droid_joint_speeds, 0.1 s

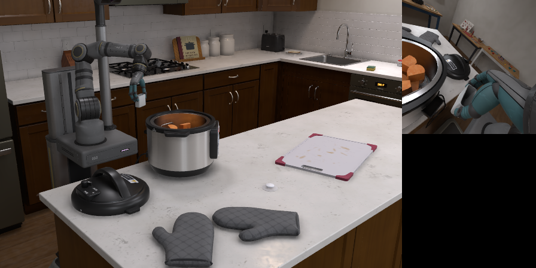R joints 14 -35 48 116 -13 84 106, 295 135 278, 23 8 -97, 33 -94 0, 45, tips 12 8 105, 18 65 105, 3 66 105. Torso joints 598. Base. Camera 1874 -873 753, -72 62 -33, 65 76 0

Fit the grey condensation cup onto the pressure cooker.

[0.00, 0.00, 0.00, 0.00, 0.00, 0.00, 0.00, 0.62, 0.000, 0.000, 0.000, 0.000, 0.000, 0.000, 0.000, 0.000, 0.000, 0.000, 0.000, 0.000, 0.00]
